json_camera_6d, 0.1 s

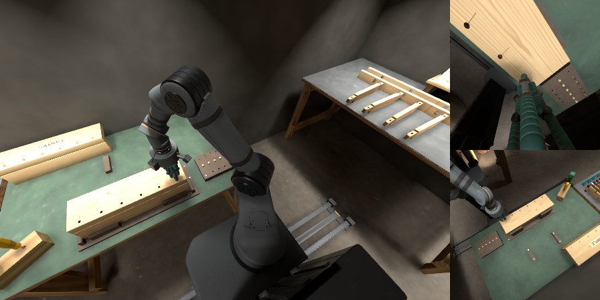R -226 116 798, 0 62 78, -48 -68 55, 20. Base. Camera 866, 0 -62 -78
{"arm": {"position": [-0.226, 0.116, 0.798], "rotation": [-0.878, 0.377, -0.297, -0.479, -0.684, 0.549], "gripper": 0.020}, "base": [0.000, 0.000, 0.000]}

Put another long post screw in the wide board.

{"arm": {"position": [-0.209, 0.085, 0.813], "rotation": [-0.878, 0.377, -0.296, -0.479, -0.684, 0.550], "gripper": 0.020}, "base": [0.000, 0.000, 0.000]}
